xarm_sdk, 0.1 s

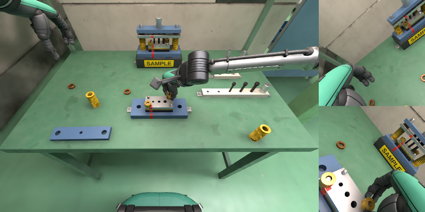R 499 -42 75, 3 -2 -100, 92 39 2, 17, tips 13 30 124, 24 62 125, 6 62 124, -10 42 56, -22 42 51. L 517 285 261, -1 1 -100, -100 0 1, 71, tips 15 -4 124, 24 -89 125, 6 -89 125, -10 -40 66, -21 -39 59. Base. Head 0 44. Camera 138 -2 462, 62 0 -79, 0 -100 0
right.set_servo_cartesian([499.1, -42.4, 75.2, 178.9, 1.9, 112.8])
right.set_gripper_position(152)
right.move_thumb(13.4, 29.7, 124.3)
right.move_index(24.0, 61.8, 125.5)
right.move_middle(6.3, 62.0, 124.4)
right.move_ring(-9.8, 41.9, 56.3)
right.move_little(-21.7, 41.6, 51.2)
left.set_servo_cartesian([516.9, 285.5, 260.8, 179.4, 0.4, -89.9])
left.set_gripper_position(625)
left.move_thumb(15.2, -3.7, 124.3)
left.move_index(23.6, -89.3, 125.3)
left.move_middle(5.9, -89.3, 125.4)
left.move_ring(-10.2, -40.5, 66.0)
left.move_little(-21.1, -39.3, 59.2)
base.move(0.0, 0.0, 0.0)
head.move(0.1, 44.2)

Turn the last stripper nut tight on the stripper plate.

right.set_servo_cartesian([502.2, -39.5, 76.8, 178.5, 1.7, 83.2])
right.set_gripper_position(23)
right.move_thumb(19.3, 52.9, 116.3)
right.move_index(21.9, 51.0, 121.9)
right.move_middle(5.9, 54.5, 121.4)
right.move_ring(-10.0, 41.9, 56.3)
right.move_little(-21.2, 41.1, 51.5)
left.set_servo_cartesian([517.1, 286.9, 259.8, 179.3, 0.3, -89.9])
left.set_gripper_position(624)
left.move_thumb(15.2, -4.0, 124.3)
left.move_index(23.6, -89.4, 125.2)
left.move_middle(5.9, -89.5, 125.4)
left.move_little(-21.5, -39.3, 58.6)
base.move(-0.1, 0.1, 0.0)
